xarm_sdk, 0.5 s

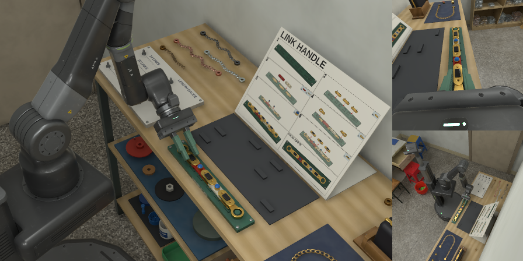R 361 -236 890, -22 -80 -56, -96 26 0, 22. Base. Camera -397 -936 1972, 54 48 -69, 67 -74 0
arm.set_servo_cartesian([361.2, -236.0, 889.8, -179.6, -55.9, -105.5])
arm.set_gripper_position(169)
base.move(0.0, 0.0, 0.0)

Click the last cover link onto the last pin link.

arm.set_servo_cartesian([360.9, -236.0, 892.5, -180.4, -55.2, -104.9])
arm.set_gripper_position(285)
base.move(0.0, -0.1, 0.0)
